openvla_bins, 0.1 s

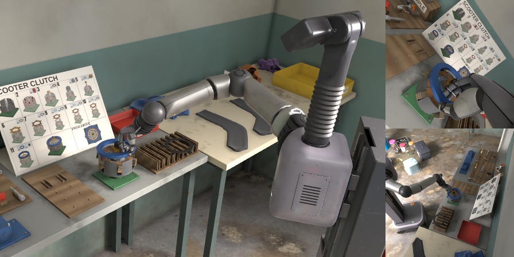R -216 75 1510, -10 88 46, -74 -38 56, 11, tips 12 28 104, 21 51 106, 5 52 105, -9 36 47. Base. Camera 919, 10 -88 -47

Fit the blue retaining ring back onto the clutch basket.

128 131 129 128 128 128 0 128 128 128 128 128 128 128 128 128 128 128 128 128 128 128
